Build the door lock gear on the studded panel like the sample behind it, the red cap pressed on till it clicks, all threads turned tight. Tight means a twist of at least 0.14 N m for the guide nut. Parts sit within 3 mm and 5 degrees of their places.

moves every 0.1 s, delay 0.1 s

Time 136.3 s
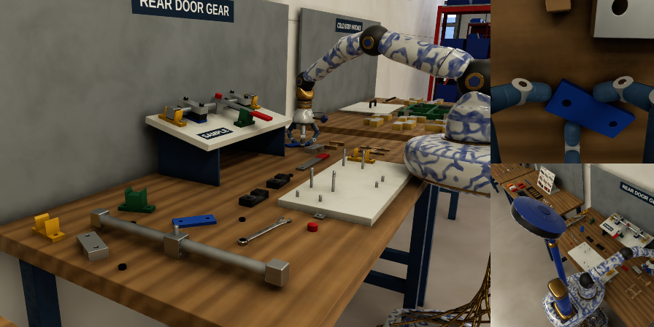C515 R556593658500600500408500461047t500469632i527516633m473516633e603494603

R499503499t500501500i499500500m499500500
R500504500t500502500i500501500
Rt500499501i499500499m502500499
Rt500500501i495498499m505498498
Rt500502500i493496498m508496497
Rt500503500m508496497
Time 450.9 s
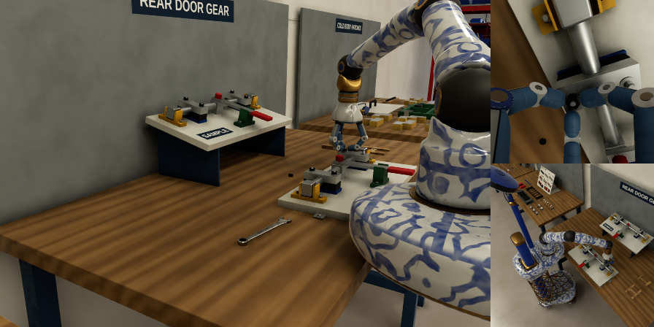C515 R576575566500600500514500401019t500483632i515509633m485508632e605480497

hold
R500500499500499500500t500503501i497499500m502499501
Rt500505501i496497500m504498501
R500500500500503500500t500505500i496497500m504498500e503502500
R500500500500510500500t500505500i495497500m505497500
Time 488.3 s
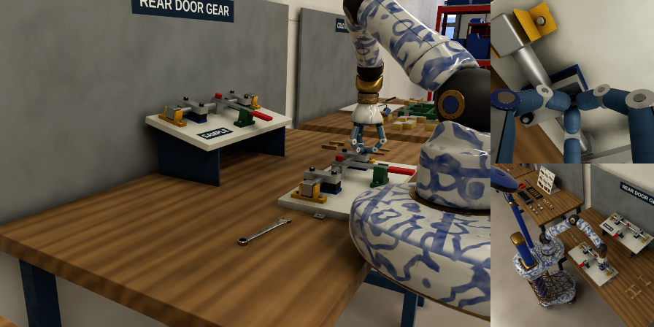C515 R588575557500600500505500400008t500489632i511507632m490506632e563476489

hold
Rt500503498i496496497m505498496
R500501500499497500500t500499500i499500500m501500500
R500501500499493500500i501500500m499500500
R500501500500486500500t500498500i502501500m498501500
R500501500500470500500t500497500m497502500
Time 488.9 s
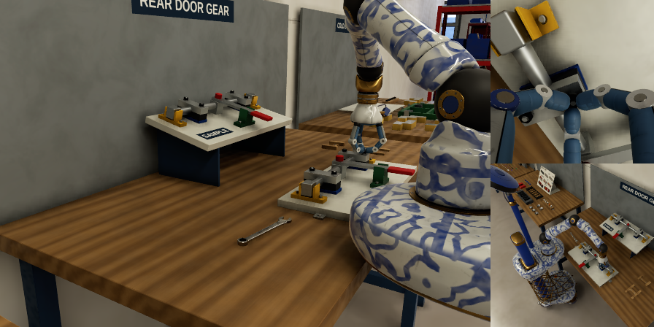C515 R588575557500600500515500401010t500488632i512507632m489506632e564475489

R499500500500454500500t500497500i503502500m497502500
R499500500500446500500t500497500i503502500m497502500
R500500500500445500500i503501500
R500500500500445500500t500498500i501500500
R500499500500444500500
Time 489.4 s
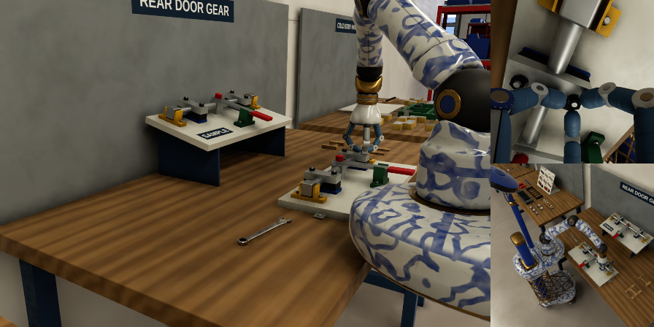C515 R588575557500600500589500455018t500484632i515509632m486508632e571472489

R500499499500444500500
R500499499500445500500
R500500499500445500500m499500501
R500500500500445500500
R501500500500445500500
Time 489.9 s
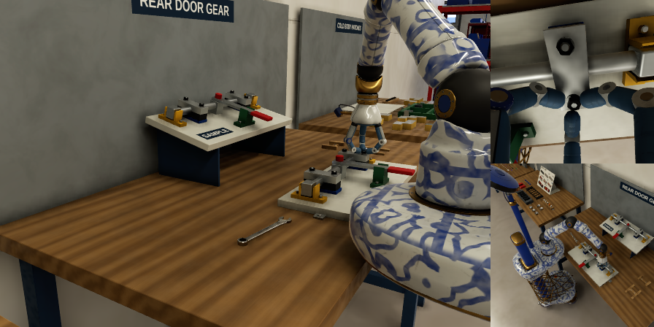C515 R588575557500600500584500554019t500483632i515509632m485508633e579469489

R501500500500445500500t500500501e519497501
R500500499500445500500
R500499499500445500500
R500499500500445500500
R501500500500445500500
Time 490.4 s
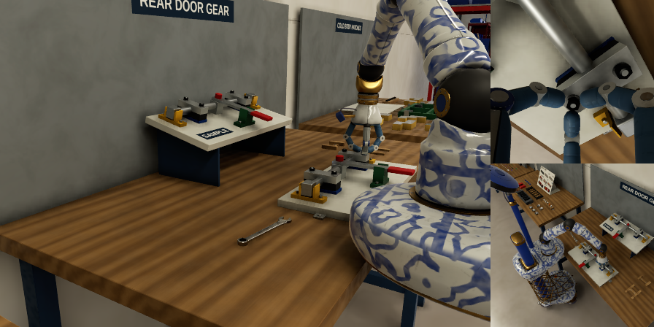C515 R588575557500600500487500599019t500483633i515509632m485508633e588467489

R501500500500445500500
R501500500500445499500
R501500501500445499500
R500500500500445500500
R500500500500445500500
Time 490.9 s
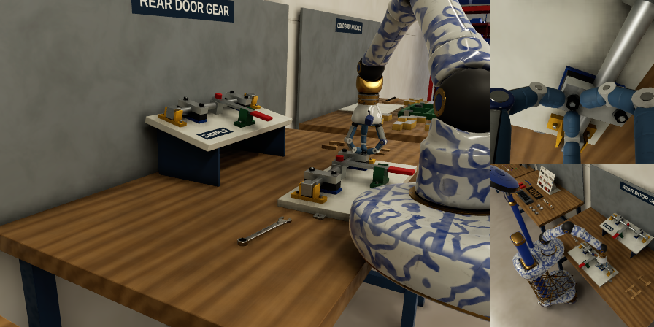C515 R589575557501600500413501549019t500483633i515509632m485508633e597468490

R500500500500445500500
R500499501500445500500
R500500500500445500500
R500500500500445500500
R500500500500445500500
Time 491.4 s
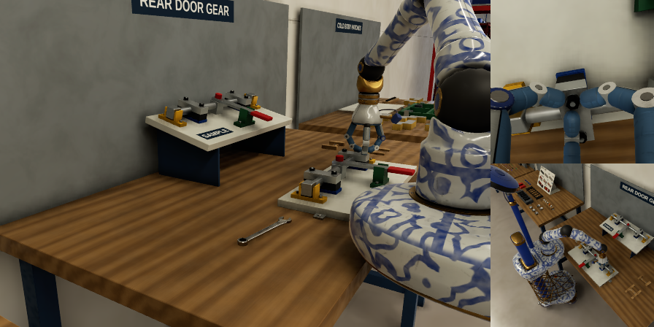C515 R589575557500600500413500451019t500483633i515509632m485508633e605470490

R500500500500445500500e518507502
R499500500500445500500
R499500500500445500500
R499500500500448500500
R500500500501467500500
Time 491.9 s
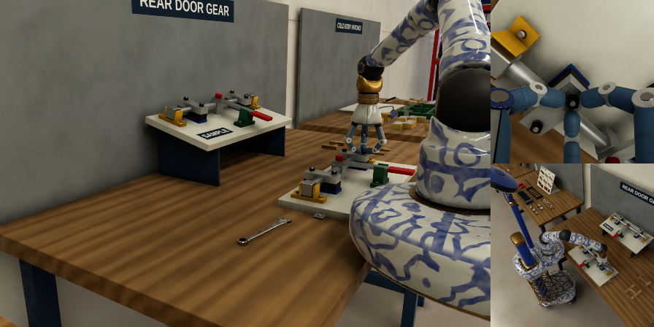C515 R588575557500600499495499400019t500483633i515509632m485508633e613474491

R500500500
R499500500500499500500
hold
hold
Rt500503500i498499501m503499500
R500500499500502500500t500505500i496498501m505498500
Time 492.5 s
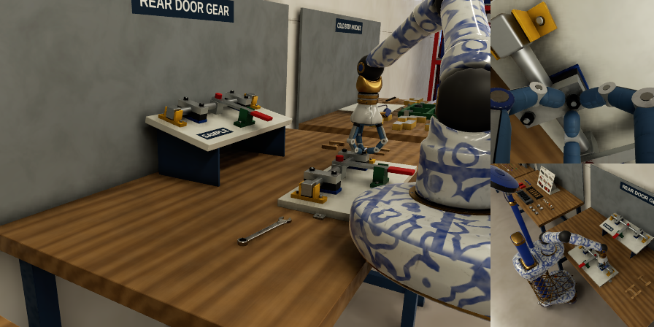C515 R588575558500600500505500400019t500483633i515509632m485508633e614474491

R501500499500505500500t500505500i496497500
R501500500500511500500t500505500i495497500m505497500
R501500500500528500500t500500499i495497500m505497500
R501500500500545500500t500501498i498499498m502498498
R501500500500554500500t500504497i494497495m505496495
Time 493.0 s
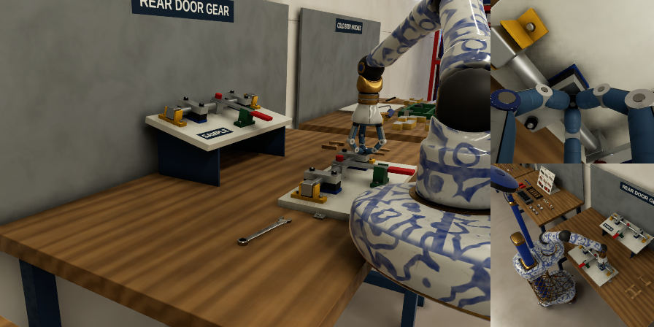C515 R589575557500600500466500406009t500487633i511506634m490506634e611472491

R501500500500556500500t500507496i491495492m509494492
R500500500499556500500t500505497i493496495m508495494
R500500500500555500500t500505497m509495493
R500500499500555500500i493495495
R500500499500555500500t500506497i492495494m510495492e488497499
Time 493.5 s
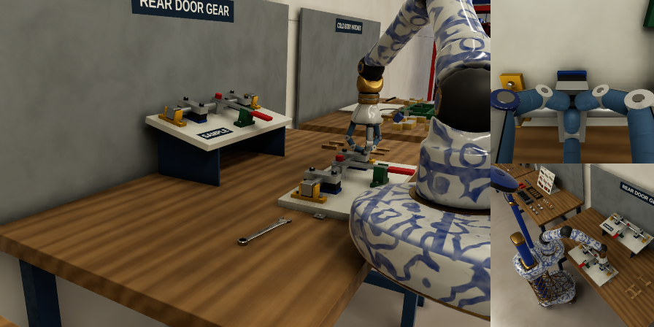C515 R589575557500600500404500472008t500489632i510506632m489506633e602469490

R500500499500556500500
R500501499500556500500t500506496i492494493m511494491
R500501499500555500500
R500501499500555500500
R499500499500556501500
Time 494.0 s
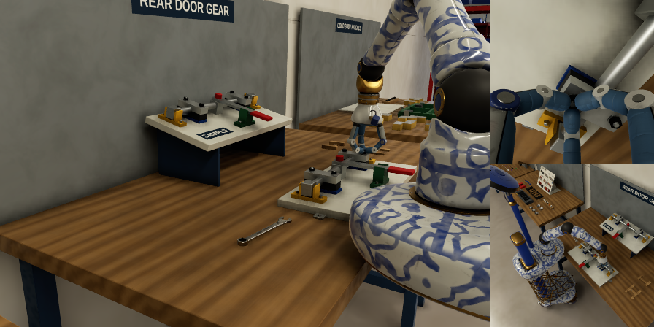C515 R589575557501600500434501575008t500489632i510507632m489506633e594467490

R499500500500556501500
R499500500500555500500
R499501499500555500500
R499501499500555500500
R499501500500555500500
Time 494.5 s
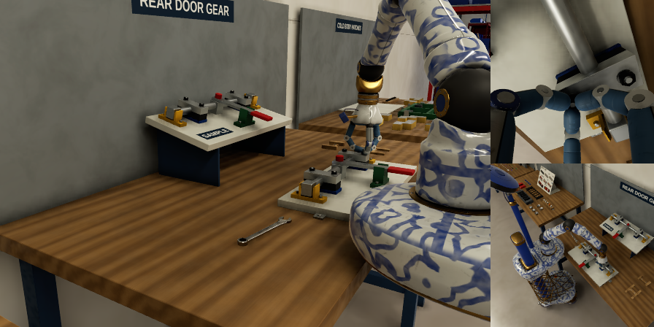C515 R588575557500600500521500598008t500489632i510506632m489506633e585468489

R499501500500555500500
R499501500500555500500
R499501500500556500500
R499500500500556500500
R499500500500555500500
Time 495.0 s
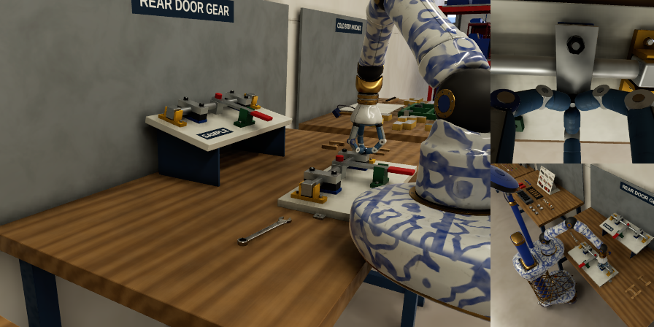C515 R588575557500600500595500532008t500489632i510506632m489506633e576470489

R499501500500555500500e488504500
R499501500500555500500
R499501500500555500500
R499501500500555500500
R500501500500556500500t500505497m512494490
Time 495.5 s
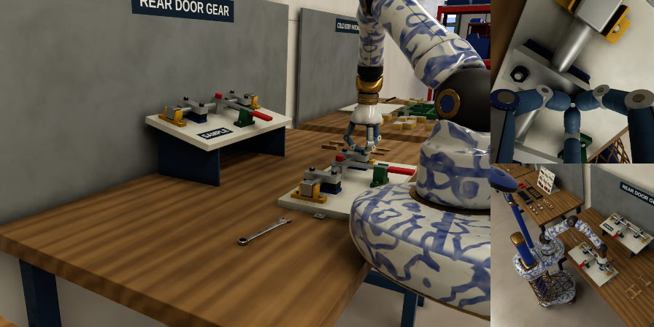C515 R588575557500600499569500428008t500489632i510506632m489506633e569473490

R500501500500556499500
R500501500500552499500
R499501500500532500500
R499501500500511500500
hold
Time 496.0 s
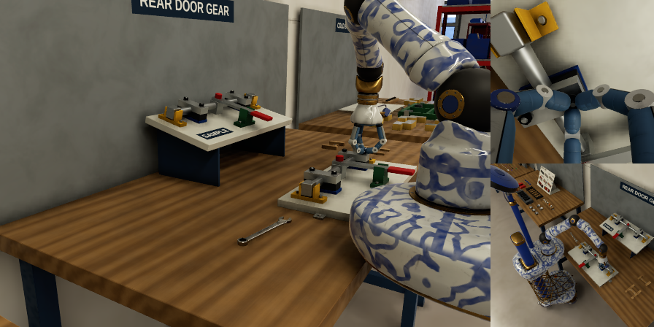C515 R588575557500600499506499400008t500489632i510506632m490506633e564476490

R499501500500500500500
hold
R500501500500499500500t500504498i493495495m509495493
R500501500500498500500t500501500i498498499m503498498
R500501500500497500500t500499500i501500500m499500500
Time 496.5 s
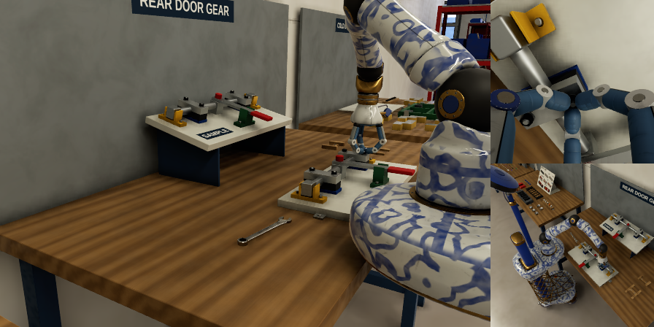C515 R588575557500600500505500400008t500489632i510506632m490506633e564476489

R499501500500493500500t500498500i501501500m499501500
R499501500500487500500t500497500i502501500m498501500
R500500500499471500500t500497500i503501500m497502500
R500500500499455500500t500497500i504502500m497502500
R500500500500448500500
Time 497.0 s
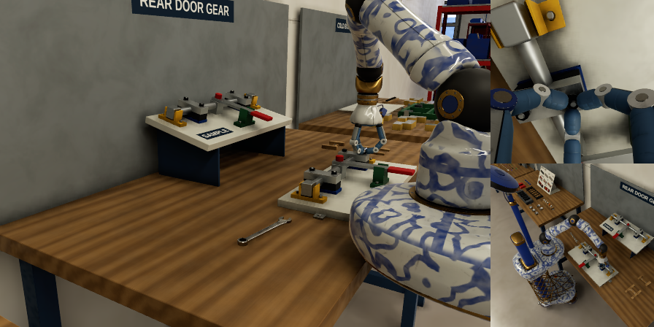C515 R588576557500600499537499407014t500486632i513508632m487507632e567474490

R500500500500447500500t500498500m498501500
R500499500500447500500
R500499500500446500500
R500500499500446500500
R500500499500447500500
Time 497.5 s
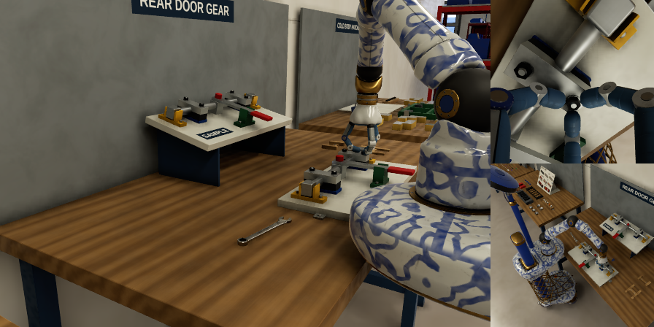C515 R588576557501600499598499481019t500483632i516509632m485509632e574470490

R500500499500447500500
R500500500500451500500t500499501
R500499500500469500500
hold
R500500500500498500500
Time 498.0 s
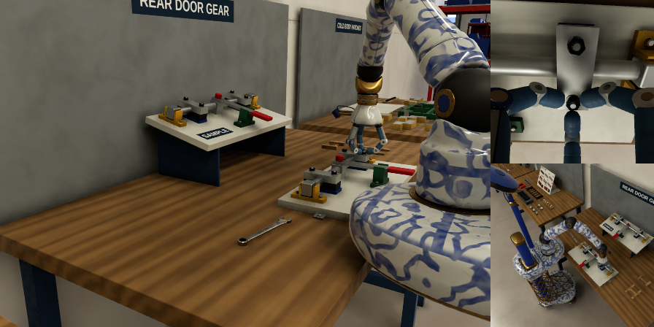C515 R588575557501600500584500554020t500482633i516509632m485509632e580469489

R500500500
hold
Rt500503500i498499500m502499500
R501500500500496500500t500505500i496498500m504497500
R501500500500493500500t500505500
